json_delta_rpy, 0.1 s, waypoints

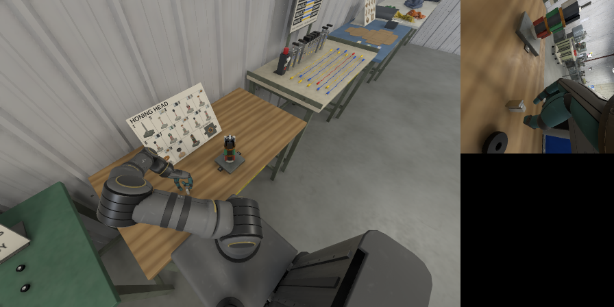R 372 1 63, -31 21 -93, -57 -82 0, 17, tips 12 19 105, 13 60 106, 5 36 62. Base. Camera -8 106 761, 42 -43 -79, -72 -70 0

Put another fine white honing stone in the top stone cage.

{"arm": {"position": {"x": -0.1, "y": 0.0, "z": -4.2}, "grip": 0.19, "thumb": {"thumb_x": 0.1, "thumb_y": 3.4, "thumb_z": 0.0}, "index": {"index_x": 0.0, "index_y": -3.6, "index_z": 0.0}, "middle": {"middle_x": -0.1, "middle_y": -0.2, "middle_z": -0.5}}, "base": {"forward": -0.9, "left": 0.0, "turn_left": 0.0}}
